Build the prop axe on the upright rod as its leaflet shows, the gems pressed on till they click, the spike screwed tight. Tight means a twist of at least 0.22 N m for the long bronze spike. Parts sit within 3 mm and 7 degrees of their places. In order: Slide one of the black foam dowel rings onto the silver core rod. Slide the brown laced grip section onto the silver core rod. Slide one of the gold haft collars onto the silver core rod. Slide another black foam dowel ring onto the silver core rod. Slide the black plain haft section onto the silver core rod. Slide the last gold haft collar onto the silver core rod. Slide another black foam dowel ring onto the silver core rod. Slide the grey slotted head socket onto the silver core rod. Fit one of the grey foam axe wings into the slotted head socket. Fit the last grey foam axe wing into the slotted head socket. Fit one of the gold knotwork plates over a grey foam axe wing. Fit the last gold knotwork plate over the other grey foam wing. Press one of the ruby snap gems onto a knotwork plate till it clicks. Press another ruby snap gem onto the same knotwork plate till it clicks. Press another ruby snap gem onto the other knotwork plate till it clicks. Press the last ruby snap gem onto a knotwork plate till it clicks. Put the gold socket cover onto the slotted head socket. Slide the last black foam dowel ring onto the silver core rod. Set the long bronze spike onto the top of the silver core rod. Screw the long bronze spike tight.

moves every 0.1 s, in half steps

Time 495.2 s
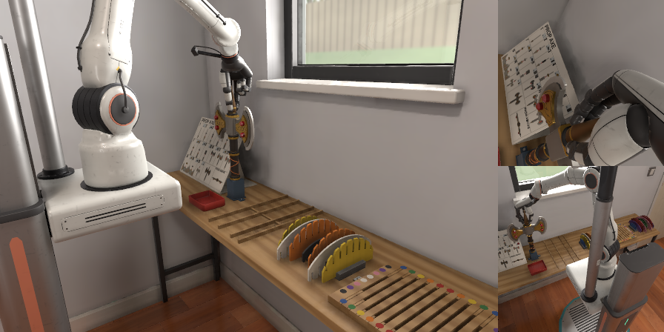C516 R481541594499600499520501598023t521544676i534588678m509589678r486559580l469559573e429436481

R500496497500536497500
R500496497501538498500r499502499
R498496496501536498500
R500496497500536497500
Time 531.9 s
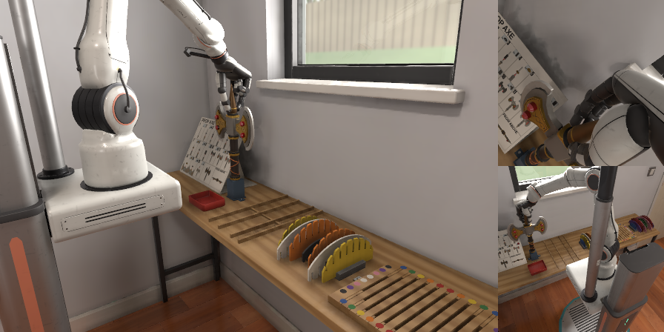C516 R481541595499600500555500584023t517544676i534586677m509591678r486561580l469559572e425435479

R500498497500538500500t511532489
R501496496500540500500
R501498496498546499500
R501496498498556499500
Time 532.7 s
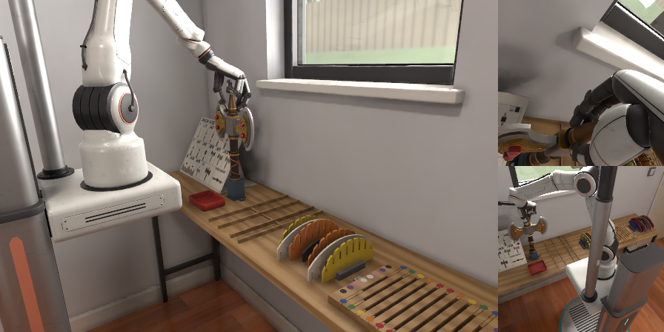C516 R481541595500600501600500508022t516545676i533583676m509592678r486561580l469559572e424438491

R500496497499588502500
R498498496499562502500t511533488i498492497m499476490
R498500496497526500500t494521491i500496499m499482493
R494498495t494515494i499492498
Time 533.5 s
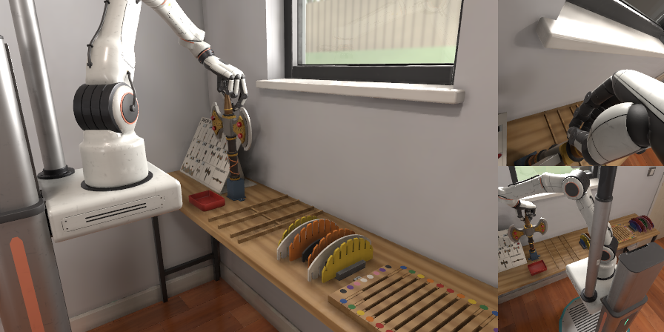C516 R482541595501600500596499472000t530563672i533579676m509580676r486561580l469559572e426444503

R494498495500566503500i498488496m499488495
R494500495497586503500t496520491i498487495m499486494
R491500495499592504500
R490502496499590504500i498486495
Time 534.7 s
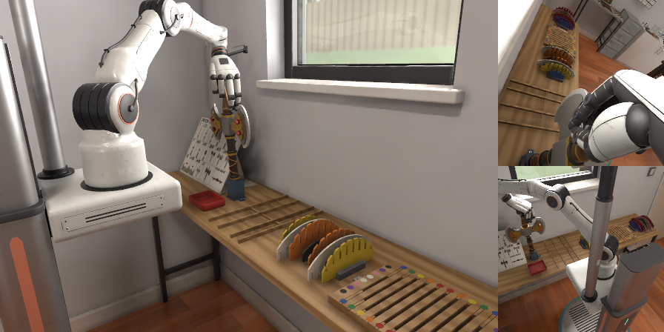C516 R482540595502600501524500403000t525566672i533579678m508574675r486561580l469559573e437466527

Rt497472505i500518500m501518502r501495508l501497506
Rt497470505i501517500m500523502r500498507l501497510
Rt494464504i500518500m500522502
Rt493469501m500512501r500499505l501499505
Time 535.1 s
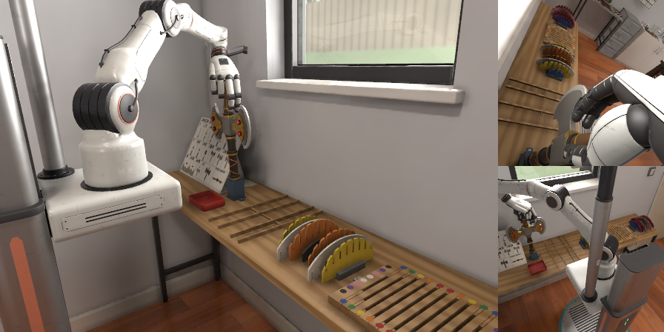C516 R481541595500600500524500403047t522532677i534600678m509601677r486559588l469556583e437467527

Rt496483500r500500504
Rt499500500r500500503l501500502
Rt501508500r500500503l500500501
Rr500499502
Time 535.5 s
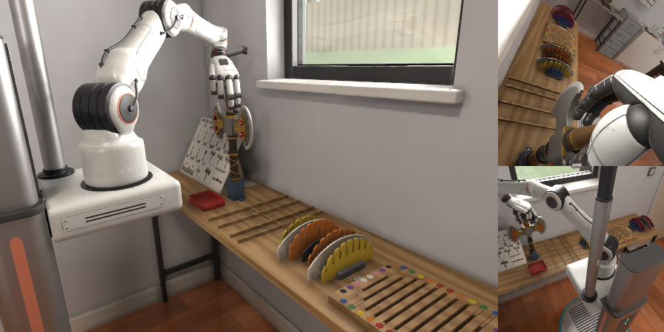C516 R481541595500600500524500403054t521528676i533603678m509603678r486558593l470555585e437467527

hold
hold
hold
hold
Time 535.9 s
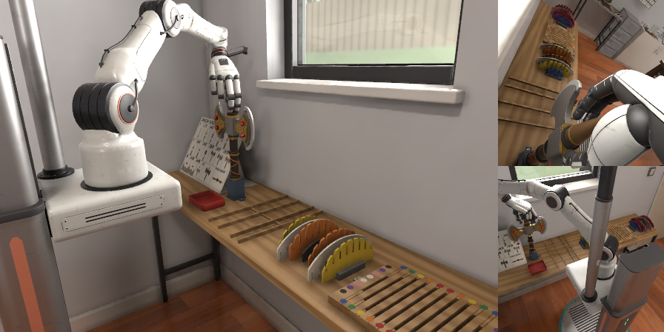C516 R481541595500600500524500403052t521529676i533603678m509603678r486557594l469555585e437467527

hold
hold
hold
hold
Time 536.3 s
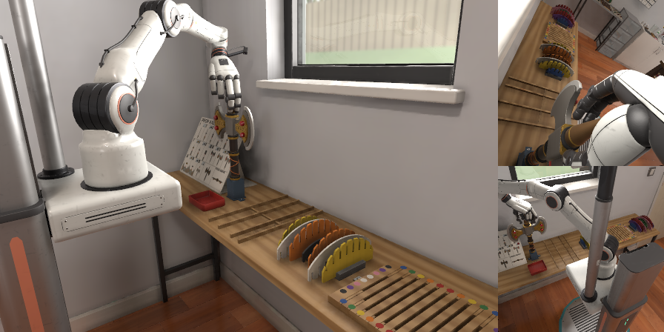C516 R481541595500600500524500403052t521529676i533603678m509603678r486557594l469555585e437467527

hold
Rm500499500
Rt500504500i500496500m500496500
hold
Rt501500500i500501500m500501500
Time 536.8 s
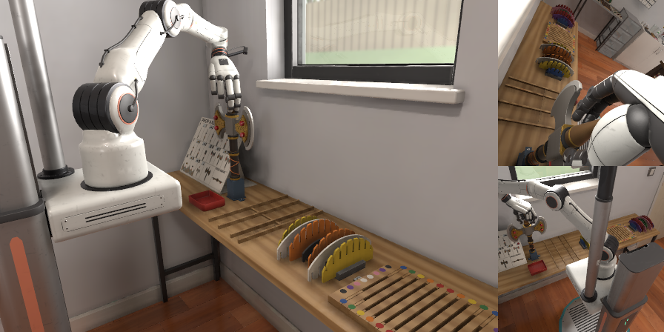C516 R481541595500600500524500403046t521532676i533599678m509599678r486557594l469555585e437467527

Rt501508499i500498500m500497499r500500498l501500498
Rt500502500i500499500m500499500r499500500l501500500
Rt500506499i500497500m500497500r500500499l500500499
Rt499498501i500501501m500501501r500500501
Ri500500501l500500501
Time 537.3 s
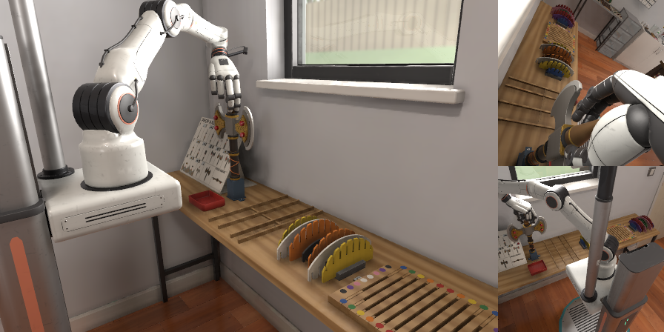C516 R481541595500600500524500403042t522536676i533599678m509598678r486557593l469555584e437467527

R500498497500476500500m500501500l501500501
R500498497500444500500t500499500
R497494497501426498500
R497494497501418498500
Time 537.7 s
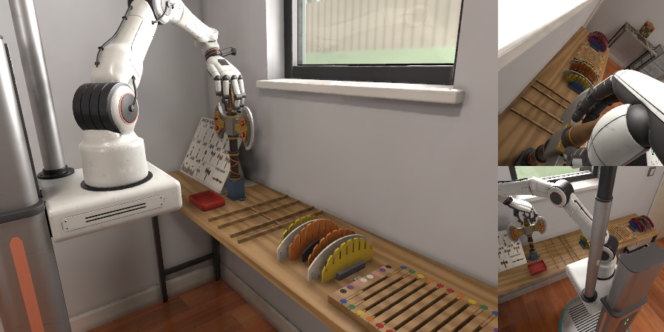C516 R481541595499600500562500422043t521534677i533599679m509599678r486557594l470555585e432458521

R498494496501414498500
R497494497501414498500
R498494499501414498500
R498496499501414498500
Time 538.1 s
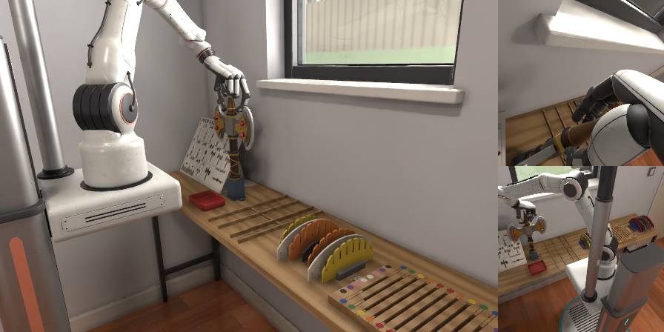C516 R481541595499600499597501476044t521534677i533599679m509599678r486557594l470555585e426445505

R497496497503436497500
R497496495504470498500
hold
hold
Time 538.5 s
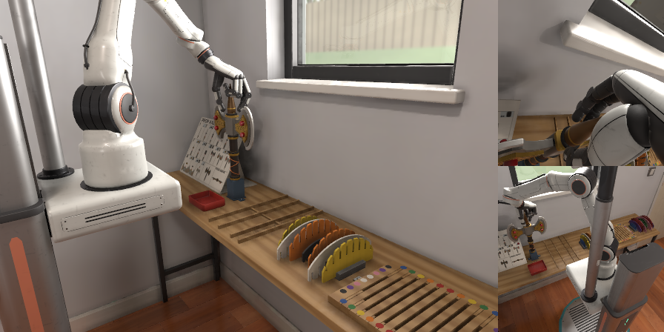C516 R481541595500600500600500498044t521534677i533599679m509599678r486557594l470555585e425440496

Rt500506500i500493500m500496501
R500496497500500500500
Rt500505500i500493499m500495500
Rt500505500i500493500m500494500
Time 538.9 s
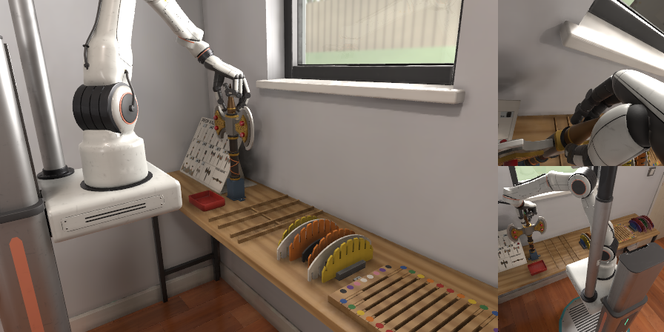C516 R481541595500600500600500498031t521540677i533591678m509594678r486557594l470555585e424440496

Rt500505500i500494500m500494500
Rt500500499i500500499m500494500
Rt500499499i500501499m500494499
Rt500503499i500497499m500499499
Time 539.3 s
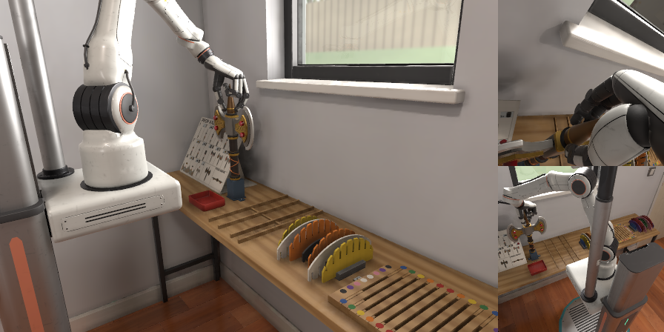C516 R481541595500600500600500497028t521539677i534590678m509587678r486557594l470555585e424440496

Rt501517496i499491498m500495497r500500498l500501498
Rt502527493i498486497m499491496r500500496l501500496
Rt502527492i498486496m499489495r500500496l501501496
R500498497t502525493r500500496l501501496
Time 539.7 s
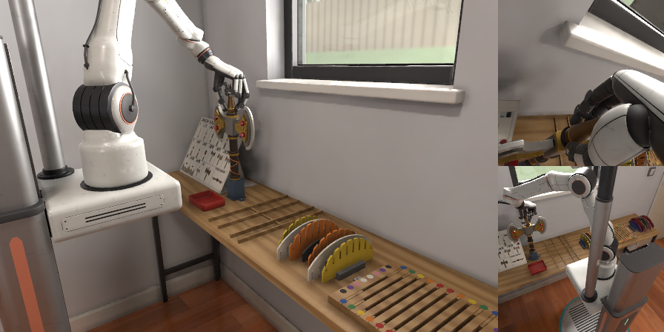C516 R481541595500600500600500497024t521542676i534588678m508588678r486557590l470556581e424440496

Rr500500496l501501496
Rr500501496
R500498497500516500500r500501496l500501497
R500498497500546500500m500489496r500501496l500501497
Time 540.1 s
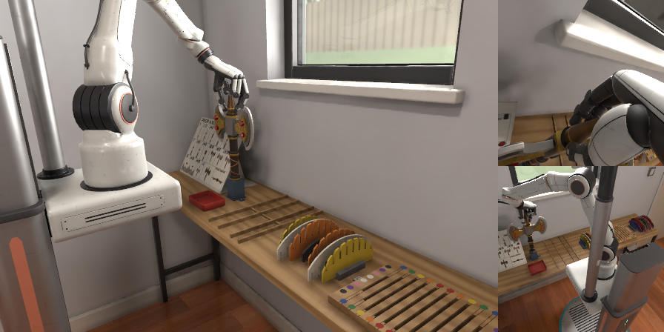C516 R481541595500600500599500488024t520543676i534588678m508588678r486558584l470558576e425441497

R501498498500566500500t504527491i497485495m500488495r500501496l500501497
R500498500500572500500t507530490i497484494m500486494l500501497
R498498499499558502500t511533489i497484494m499484493r499502498
R498498496499528502500t516534488m499482492r499502498l500501499
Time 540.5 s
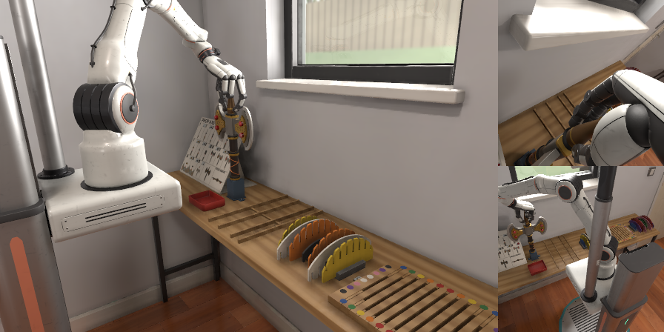C516 R481541595500600500584500446021t510544675i535584677m509589678r486559581l469559573e427449510

Rt519534488i496486495m498481492
Rt520534488r500502499
hold
Rt522534488i496485495
Rt512517496i498492498m500490497r500500499
Rt499500500i500499500m500499500r500499500
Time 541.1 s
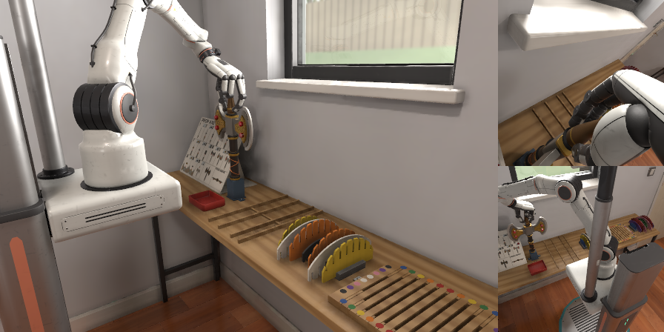C516 R481541595500600500584500446021t511544675i535584678m509589678r486561580l469559572e427449511

Rt500499500i500501500m500501500
Rt501499500i500502500m500502500
Rt502499500i500503500m500502500
Rt501498500i500503500m500502500
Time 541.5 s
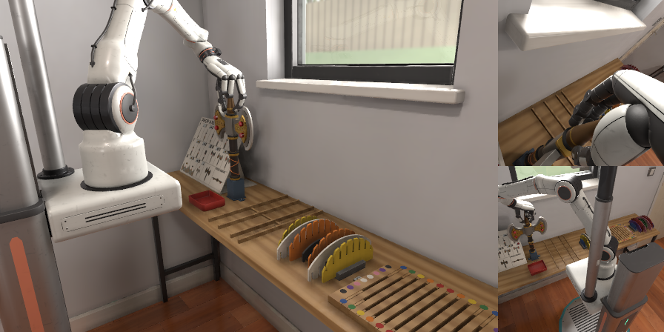C516 R481541595500600500584500445027t510541676i535587678m509591678r486560580l469559572e428449511

Rt505493500i500511499m500507499r500498505l501498503
Rt508488501i499516500m500512500l501496505
Rt508491501i499512501m500509500r500496506l501497508
Rt505496501r500499508
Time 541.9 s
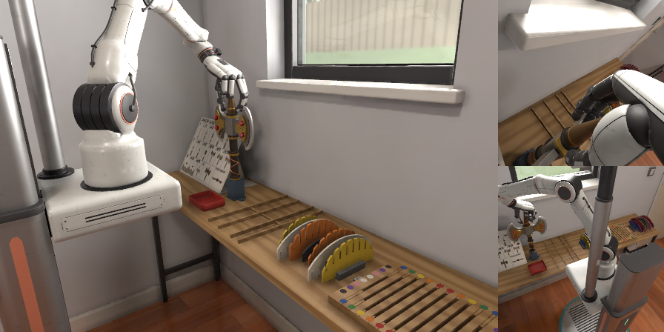C516 R481541595500600500584500445051t518530676i534602678m509602678r486557586l470556578e428449511

Rt503499500l500500505
Rr500501505
Rt501500500l500500503
hold
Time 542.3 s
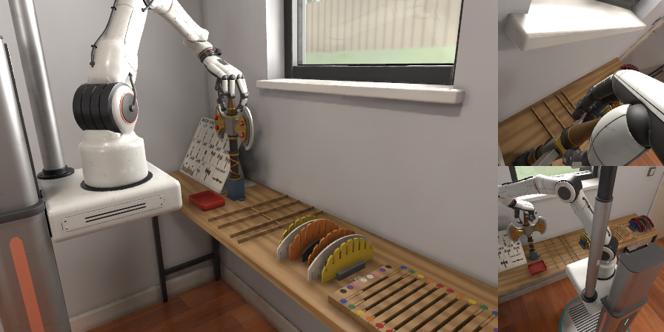C516 R481541595500600500584500445052t521530677i534603678m509603678r486557593l469555584e428449511

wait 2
Rt501499500i499502500m500502500
hold
Rt500499500
hold
R500492497
R500482497
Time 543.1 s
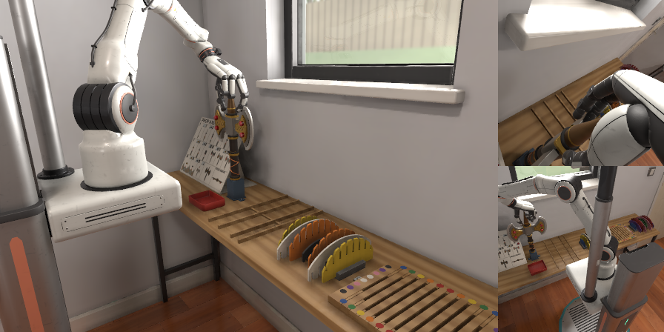C516 R481541595500600500584500445055t521529677i533605678m509605678r486557593l469555585e428449511

R500464497
R500444497
R498422496
R498402496
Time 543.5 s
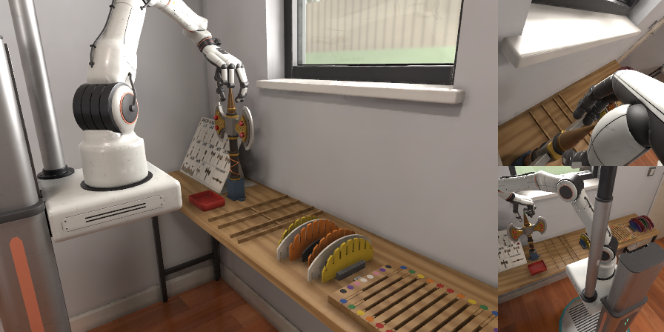C516 R481529595500600500584500445055t521529677i533605678m509605678r486557593l469555585e427448509

R486404488
R461416471
R438438456
R423462443
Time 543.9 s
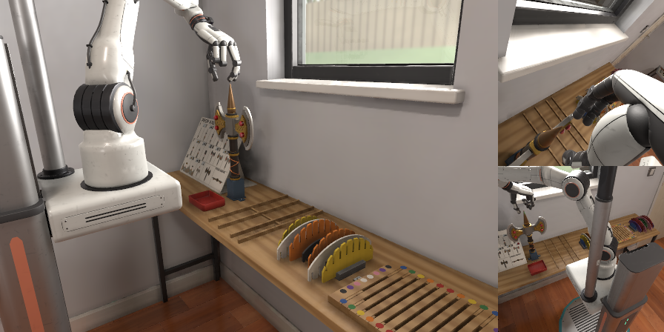C516 R473511590500600501584500445055t521529677i533605678m509605678r486557593l469555585e423443501

R423480443
R431486448
R448490459
R467494474
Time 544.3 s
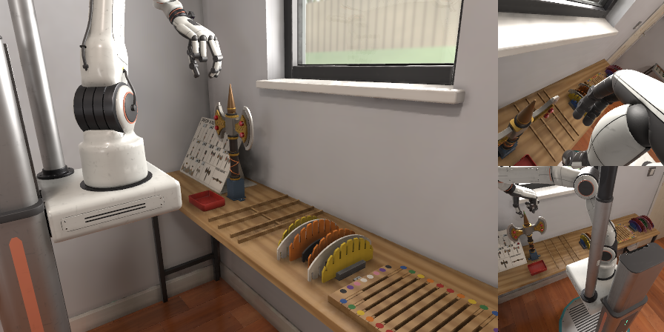C516 R458507580501600501584500445055t521529677i533605678m509605678r486557593l469555585e418437490

R482498484
hold
hold
R500500497
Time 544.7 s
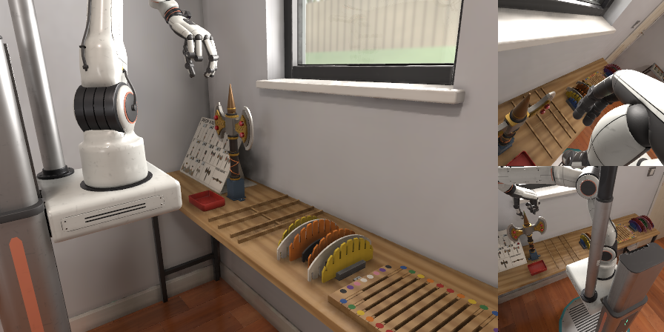C516 R456507578500600500584500445055t521529677i533605678m509605678r486557593l469555585e418437488

hold
hold
hold
hold
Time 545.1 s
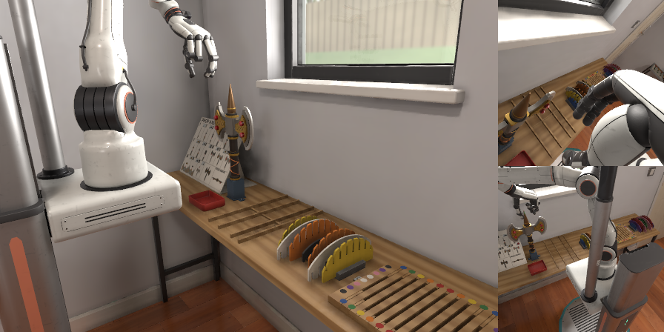C516 R456507578500600500584500445055t521529677i533605678m509605678r486557593l469555585e418437489

hold
hold
hold
hold
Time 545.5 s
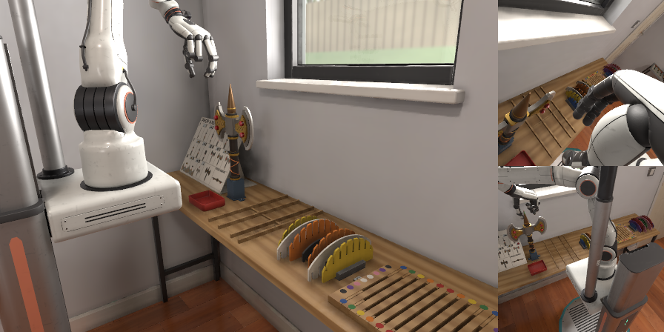C516 R456507578500600500584500445055t521529677i533605678m509605678r486557593l469555585e418437489

done
